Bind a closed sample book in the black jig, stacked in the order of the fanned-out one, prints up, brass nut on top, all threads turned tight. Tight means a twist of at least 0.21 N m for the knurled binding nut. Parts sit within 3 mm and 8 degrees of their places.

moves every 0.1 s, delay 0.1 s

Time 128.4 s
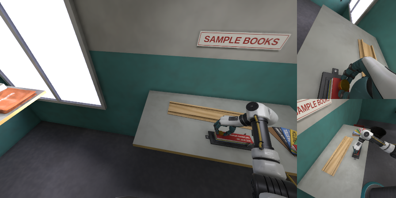C540 R601647347500600500417500555020t515528624i523562626m506562625r490543556l478542551e586608267

R497498498
hold
R496497498
R497497499
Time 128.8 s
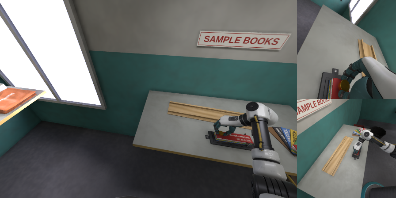C540 R601647347500600500417500555020t514527624i523562625m506562625r490543556l478542551e586608266

R498498500
R498499500
R498500499
R498500499
R498500499
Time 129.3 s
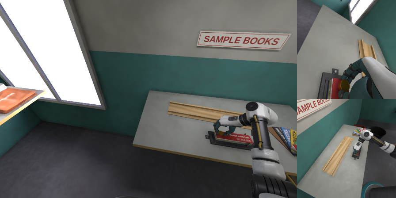C540 R601647347500600500417500555020t514527624i523562625m506562625r490543556l478542551e586608267

R497500499
R496499499
R498498500
R499499500
hold
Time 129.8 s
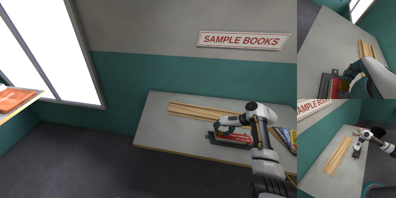C540 R600647347500600500417500555020t515527624i523562625m506562625r490543556l478542551e586608267

R499500500
hold
hold
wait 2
R500499500500512500500
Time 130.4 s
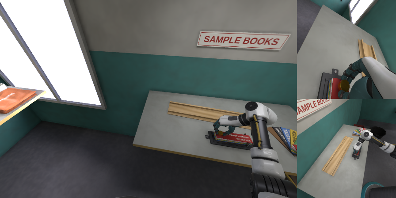C540 R601647348500600500417500555020t515527624i523561625m506562625r490543556l478542551e586608268

R500499500500525499500
R500500499500540499500
R500500498500550499500
R500500498501556500500
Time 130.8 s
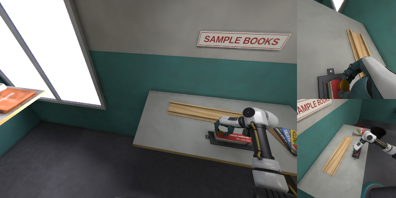C540 R601647348500600499443501582020t514527624i523562625m506562625r490543556l478542551e586613260

R500500498501558500500
R499499498501559500500
R499499498500560499500
R498500498500560499500
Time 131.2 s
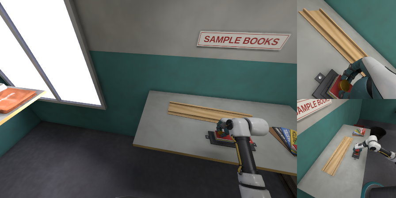C540 R601647347499600500517500598020t514527624i523562625m506562625r490543556l478542551e577623252

R498500498500560499500
R498500498500560499500
R498499499500559499500
R497500499499560499500t504515497
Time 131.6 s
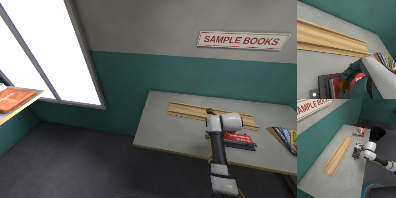C540 R601647347499600500583500556020t514528624i524562626m506563626r490543556l478542551e558627260

R497500499499559500500
R497500499500559500500
R497500499500559500500
R498500500500554499500
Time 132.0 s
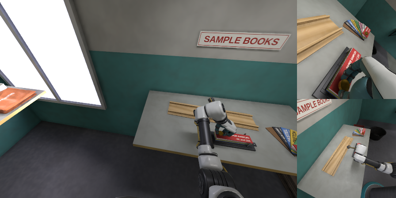C540 R601647347500600501598501479020t515528625i524563626m506563626r490543556l478542551e551618276

R498500500499545500500
R498499499500529500500
R497499499500513500500
hold
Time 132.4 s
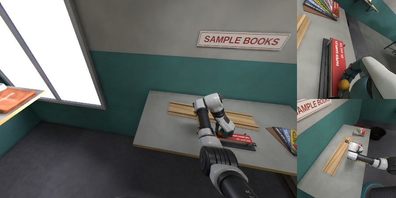C540 R601647347500600500574500433020t515528625i524563626m506563626r490543556l478542551e553604289

hold
R499498499
hold
hold
hold
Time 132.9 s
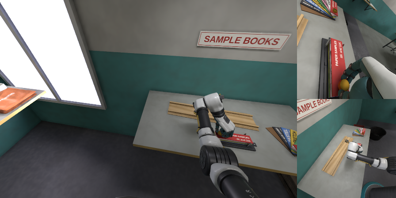C540 R601647347500600500574500433020t515528625i524563626m506563626r490543556l478542551e553603289

R499498499
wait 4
R498499500500496500500t501507498i499495498m500496498
R498500500500488500500t500501500i500500501m500499500
R498500500500471500500t500498500i500502500m500502500
R498500500500455500500t500496500i500504500m500504500
